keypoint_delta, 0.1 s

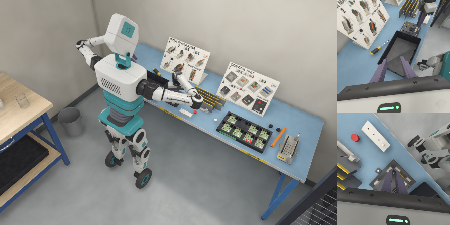R 111 1446 1457, 0 100 0, -100 0 -5, 13. L -223 1254 1695, 58 82 0, 0 0 -100, 48. Base. Camera 1505, 3 74 67, 100 -4 0

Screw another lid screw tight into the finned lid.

R500501500487499499513499501 L500500500 B500500500
